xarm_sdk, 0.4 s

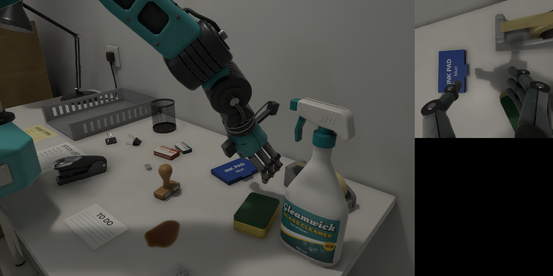R 389 545 79, -4 49 -87, 98 -13 -11, 70, tips 0 -42 122, 19 42 123, 0 42 123, -19 42 123. Camera 734 49 414, -64 65 -41, 72 70 -2
arm.set_servo_cartesian([389.1, 545.0, 79.2, -172.5, -28.6, 78.9])
arm.set_gripper_position(560)
arm.move_thumb(0.0, -42.5, 121.8)
arm.move_index(19.3, 42.1, 123.1)
arm.move_middle(0.0, 42.1, 123.1)
arm.move_ring(-19.3, 42.1, 123.0)

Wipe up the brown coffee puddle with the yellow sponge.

arm.set_servo_cartesian([432.9, 504.5, 80.2, -181.0, -27.4, 96.6])
arm.set_gripper_position(593)
arm.move_thumb(0.0, -44.7, 121.7)
arm.move_index(19.3, 43.9, 123.0)
arm.move_middle(0.0, 43.9, 123.0)
arm.move_ring(-19.3, 43.8, 122.9)
